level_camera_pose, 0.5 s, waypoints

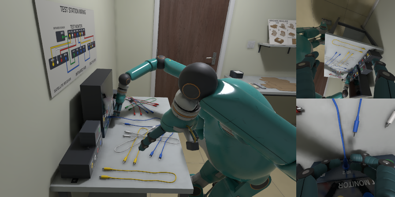R -177 558 1057, -21 98 -7, 0 -7 -100, 20, tips 0 -19 130, 12 18 131, -12 18 130. L 70 314 433, -12 90 41, -97 -1 -26, 126, tips 0 75 145, 12 -74 147, -12 -74 147. Base. Camera 613, 1 38 92, 100 -4 0
R456639514479598493500493400020t500500500i500500500m500500500 L517579358488590541403499474126t500500500i500500500m500500500 B500500500

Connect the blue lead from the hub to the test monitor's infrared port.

R470641506480597491482487402020t500500501i500501500m500501500
